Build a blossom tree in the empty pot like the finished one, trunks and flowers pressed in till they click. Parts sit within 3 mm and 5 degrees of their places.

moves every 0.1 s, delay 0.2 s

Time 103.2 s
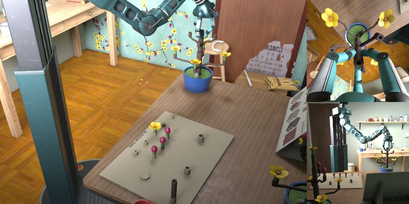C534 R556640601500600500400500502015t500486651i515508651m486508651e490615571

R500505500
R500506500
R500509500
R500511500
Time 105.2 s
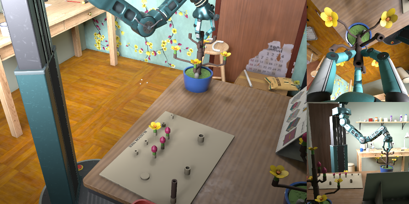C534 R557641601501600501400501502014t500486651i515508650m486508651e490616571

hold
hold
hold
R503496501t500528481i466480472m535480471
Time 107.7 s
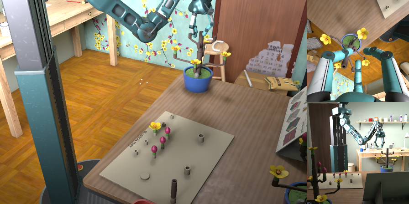C534 R547630575501600501402501521033t500476652i522513652m478513652e487623559

R482525455499509500500
R482526455499509501500
R483527456500508501500
R483527456500508500500
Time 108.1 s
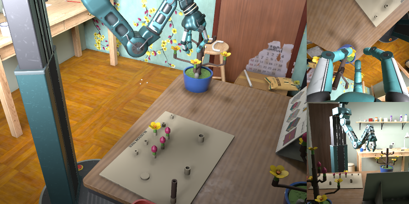C534 R538642552501600501407500536034t500475652i522513652m478513652e477633548

R483528457499509500500
R483528457499509500500
R482528457499509500500
R482529457500509500500
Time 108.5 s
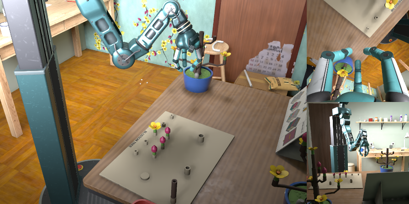C534 R531653536501600501412500547034t500475652i522513652m478513652e464640539

R483530457500508500500
R484530458499508500500
R484531458499509500500
R484531459500509500500
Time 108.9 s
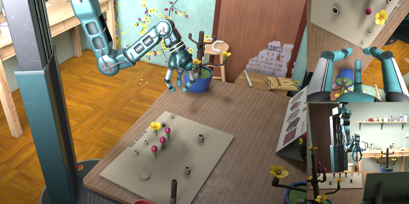C534 R522668514501600501419500559034t500475652i522513652m478513652e452643534

R485531463499508500500
R487530468499507500500
R491525478499506500500
R494519487499504500500
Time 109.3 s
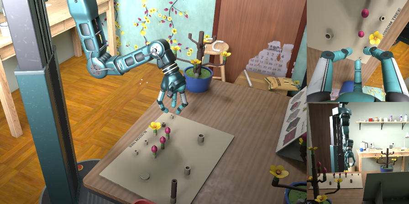C534 R516680500500600501426500568034t500475652i522513652m478513652e445644533

R497512494
R500506498
hold
hold
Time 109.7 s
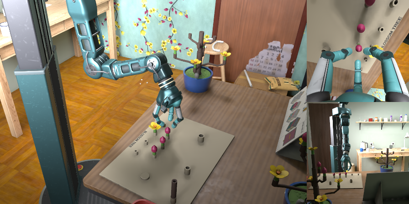C534 R514687494500600500430500571034t500475652i522513652m478513652e443645533

R500500500
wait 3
R498503500
R496507500
R497512500
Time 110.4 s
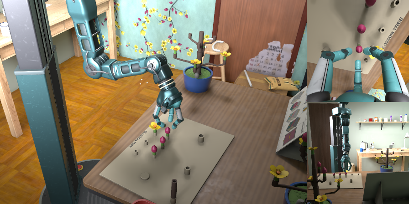C534 R514688494500600500430500571034t500475652i522513652m478513652e443645534

R499515500
R500515500
R500513500t500503500i498499500m502499500
R500508500t500508500i493496500m507496500
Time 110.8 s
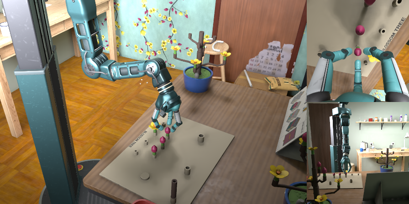C534 R513693494500600500430500571034t500475652i522513652m478513652e441645534

R500504500t500501500i498499500m501499500
Rt500506497i491495496m508495496
Rt500504500i497498500m503498500
Rt500503501
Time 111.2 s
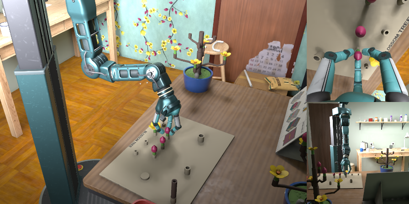C534 R513696494500600500430500571025t500479652i518510652m482510652e441645534

Rt500500499i499499500m501499500
Rt500506496i490494494m510495494
Rt500512493i483490489m516491489
R500499500t500512494i483490489m516491490
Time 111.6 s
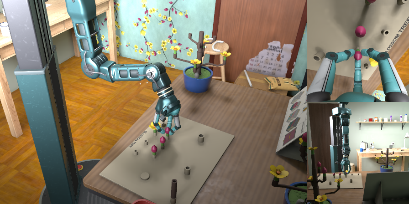C534 R513696494500600500430500571018t500482651i514508651m485509651e441645534

R500494500i484491490
R500488501
R500480500
R501474501
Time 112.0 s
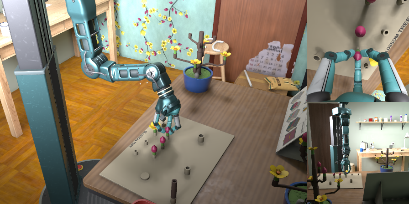C534 R513694494500600500430500571016t500483651i514508650m486508650e441645534

R504466507500498500500
R508460515500496500500
R513459525500495500500
R518462533501495501500
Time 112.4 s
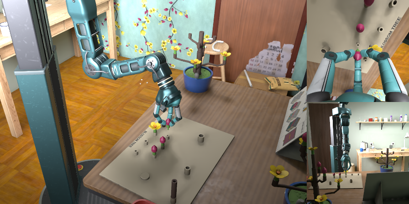C534 R514681497501600500428501570016t500483651i514508650m486508650e444644533

R521467537501495501500
R522470540500494501500
R522472541500494500500
R523473542501494500500
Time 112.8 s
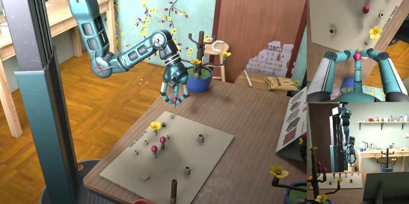C534 R524664513500600500422500563016t500483651i513508650m486508650e455642534

R523475543501495500500
R523476543500495500500
R523478544500494500500
R524478544501494500500
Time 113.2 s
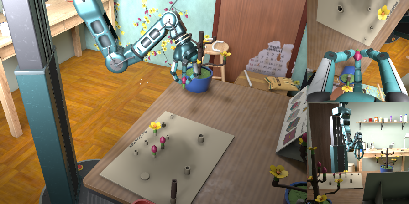C534 R532654530501600500418501557016t500483651i513508650m486508650e469638539

R524478544501494500500
R524479544500494500500
R524480545500495500500
R524480545501495500500
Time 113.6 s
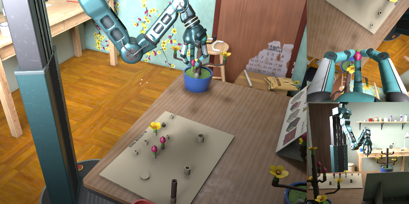C534 R543644549500600500413500549016t500483651i513508650m486508650e481630549

R524480545501494500500
R524480545500494499500
R524481545500494499500
R524482545501495500500
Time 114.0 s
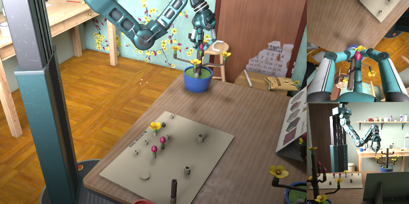C534 R554636569500600500409500542016t500483651i513508650m486508650e491619560

R524483546501495500500
R525484545501494499500
R523487543500494499500
R520491538500495499500
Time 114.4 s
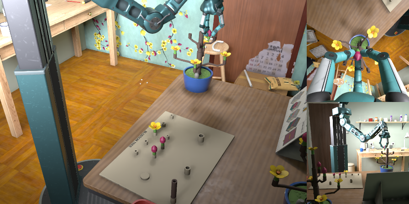C534 R566627591500600500406500533016t500483651i513508650m486508650e499604571

R515498528501497499500
R510505518501498499500
R506506508
R502504502
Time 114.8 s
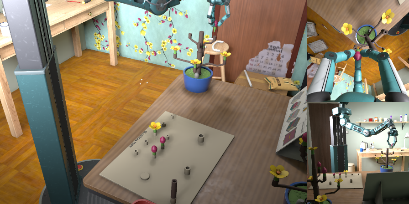C534 R572626604500600500404500528016t500483651i513508650m486508650e502592578

R501502499
hold
hold
hold
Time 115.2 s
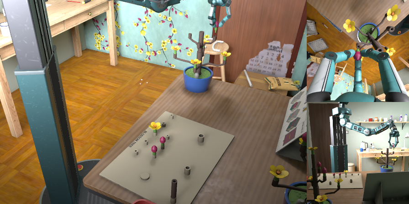C534 R573627605500600500404500528016t500483651i513508650m486508650e502592578

hold
R499501500
R498503500
R498504500
R499505499
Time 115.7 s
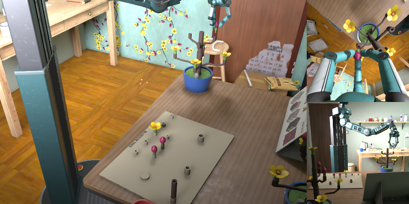C534 R573628605500600500404500528016t500483651i513508650m486508650e502593578

R499505500
R500505500
R500505500
R500506500
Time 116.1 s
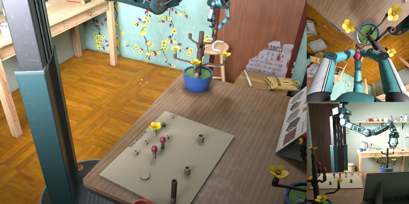C534 R572630605500600500404500528016t500483651i513508650m486508650e502594578

R500505500
R500505500
R500505500
R500505500
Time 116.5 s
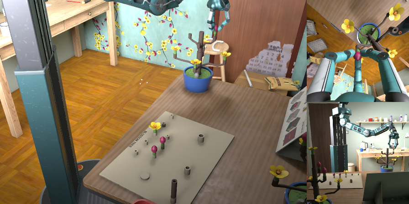C534 R572632605500600500404500528016t500483651i513508650m486508650e501595577

R500505500
R500506499
R500506499
R500505500
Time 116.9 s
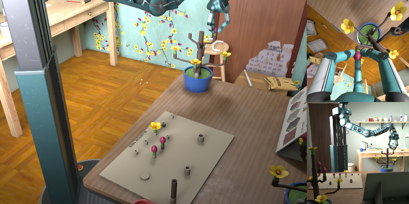C534 R572635605501600500404500528016t500483650i513508650m486508650e501596577

R500507500i485490491
R500509500i485490491
R501501500i485490491m514491492
Ri485490491
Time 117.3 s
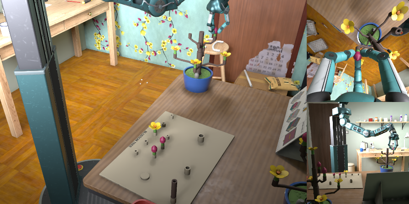C534 R572635605501600500404501528015t500483650i513508650m486508650e501596577

Ri485490491
Ri485490491
Ri485490491
Ri485490491m515491491
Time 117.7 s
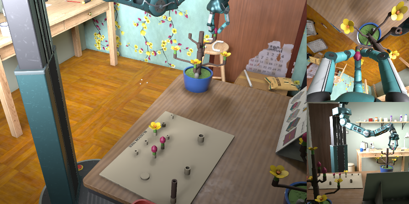C534 R572635605501600500404500528016t500483650i513508650m486508650e501596577

R500500499i485490491
R500499499i485490491
R500498499i485490491
Ri485490491
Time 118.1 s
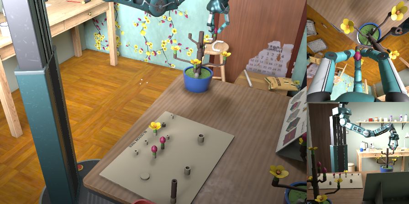C534 R572635605500600500404500528016t500483650i513508650m486508650e501596577

Ri485490491
Ri485490491
Ri485490491
R500498499t500508496i489493493m511493494
R500497499t500502499i497498498m503498498
Rt500499500i501500500m499500500
R500497499t500499500i501501500
Rt500498500i501501500m499501500
Rt500498500i502501500m499501500
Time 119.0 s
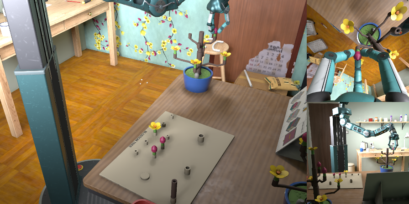C534 R572634605500600500404500528019t500482651i515509651m484509651e501596577

Rm499501499
R500499500
R500493500
R499486499i501501500
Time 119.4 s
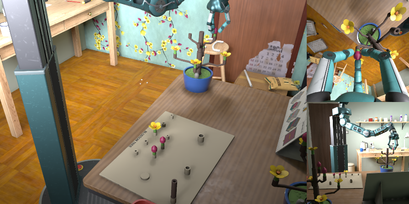C534 R572634604500600500404500528023t500480651i517510651m483510650e501596577

R496481494500502500500t500498501i503502501m498501502
R493480487500505500500t500497501m497502502
R487486475500508500500t500497501i503502501
R482496464500509501500t500498501m498501501
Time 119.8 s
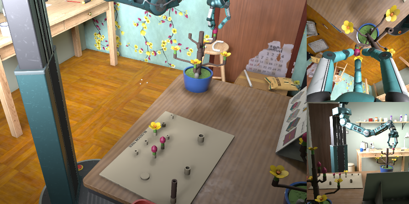C534 R571626602501600500405501531027t500478652i519511652m481511652e501595577

R479504456500510501500t500498501
R477510454500511501500
R476515454500511501500
R476517454499511501500
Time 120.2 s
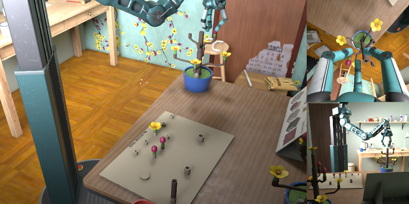C534 R562627584501600501411500545031t500475653i521512652m479512652e498608569

R477519455499511501500
R478520455499511501500
R478521456499511501500
R477521456500511501500
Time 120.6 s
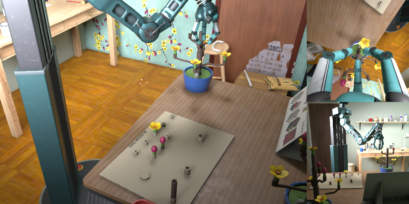C534 R551636562500600500421500561032t500475653i521512652m479512653e491621558

R478521457500511500500
R478522457499511500500
R478523457499510501500
R478523457500510501500
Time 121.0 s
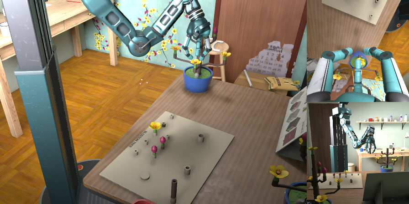C534 R542644546501600500431500572032t500475653i521512652m479512653e481630548

R479523458500511500500
R479523458499511500500
R478523457499511500500
R478523457499511500500
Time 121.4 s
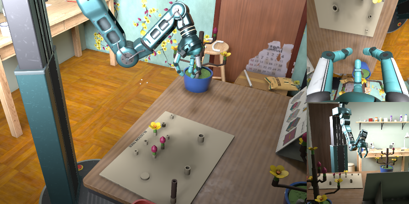C534 R531656524500600500445500583032t500475653i521512652m479512653e470637539

R478523458500511500500
R479524458500511501500
R479525459499511501500
R479526459499511500500
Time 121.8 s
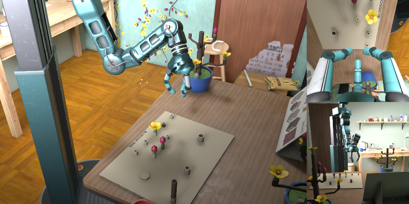C534 R523665508500600501458499591032t500475653i521512652m479512653e460641533

R479526459499510500500
R479526460499510500500
R481526464499510500500
R484525469499509500500
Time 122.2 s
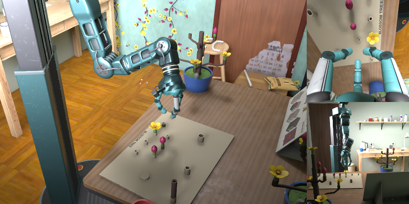C534 R512678488500600501474499597032t500475653i521512652m479512653e452643530

R489522479499507500500
R494517488500505500500
R498510495
R500505498
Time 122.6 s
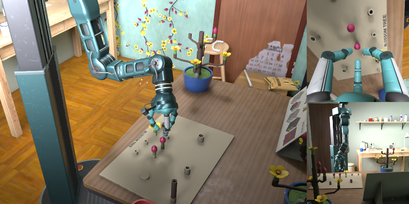C534 R508686480500600501484499599032t500475653i521512652m479512653e450643529

R500502500499500500500
hold
hold
hold
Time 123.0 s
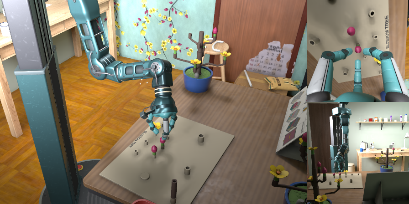C534 R508687480500600500484500599032t500475653i521512652m479512653e449643529

hold
R500505501
R500511501
R500515500
R500515500
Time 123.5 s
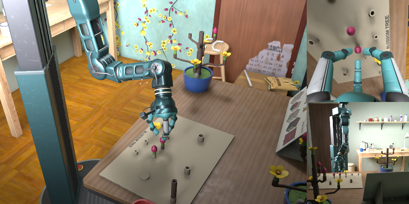C534 R508689480500600500484500599032t500475653i521512652m479512653e449644529

R500513500
R500510500t500503500i499499501m503499500
R499506500t500505500i494496501m504497500
R499503500t500506500i496498500m505497500
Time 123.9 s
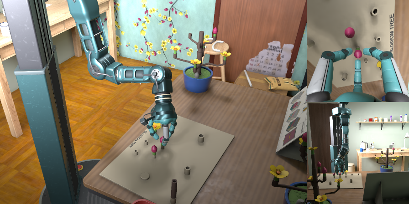C534 R508695480500600500484500599031t500476653i521512652m480512653e448644530

R500501500t500505500i495497500m505497500
Rm502499500
Rt500505498i492496497m506496497
Rt500511495i485492492m514492492
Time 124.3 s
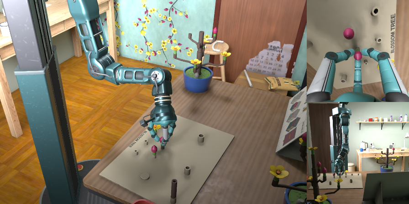C534 R508696480500600500484500599020t500482653i516509653m484509653e448644530

Rt500516491i479488486m520488487
Rt500515492i480489487m519489488
R500499500i481489488
R500494500
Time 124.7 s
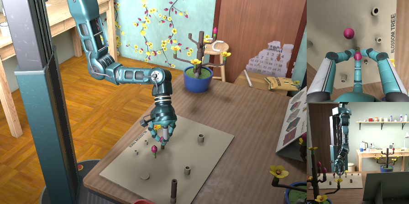C534 R508696480500600500484500599016t500484652i514508652m486508651e448644530

R500488500
R500481500
R500475502500499500500
R502471509500496500500
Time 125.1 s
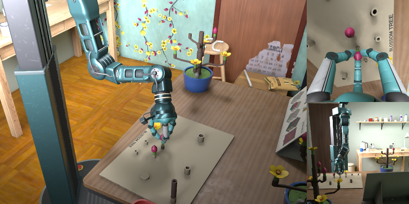C534 R508691480500600500484500599016t500484652i514508652m486508651e449644529

R505470518500491500500
R508470529500488500500
R510471538500486500500
R512473544501485500500
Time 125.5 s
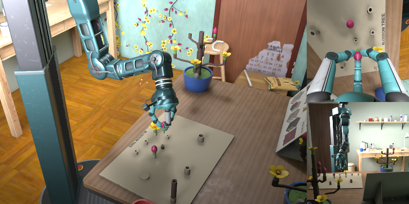C534 R510678487500600499473501596016t500484652i514508652m486508651e449644531

R512475546501485501500
R513476546501485501500
R513477547501485500500
R513477548501485500500
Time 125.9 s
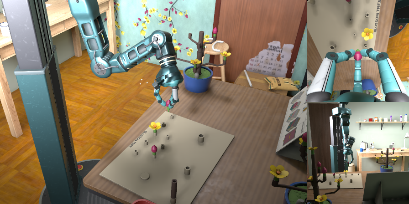C534 R515667507500600499451500587016t500484652i514508652m486508651e452643534

R513478548500485500500
R514479548501485500500
R514480548501485500500
R514480548501485500500
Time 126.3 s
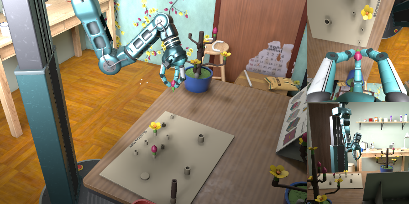C534 R522656531500600500431500572016t500484652i514508652m486508651e459642539

R513481548501485500500
R513481548501485500500
R513481548500485500500
R513481549500485500500m518489489
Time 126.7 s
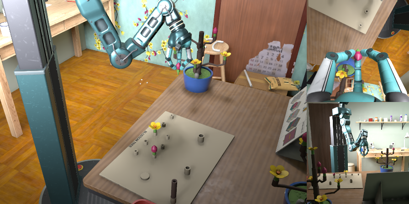C534 R528647552500600499416500555016t500484652i514508652m486508651e468638547

R513481549501485500500
R513481548501485500500
R513481548501485500500
R513481549501485500500
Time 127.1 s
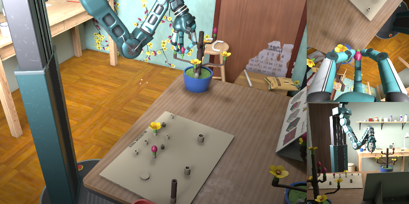C534 R533640571500600499407500537016t500484652i514508652m486508652e476631558

R513482549501485500500
R514483548500485500500
R513483548500485500500
R512485546501486499500m517489490
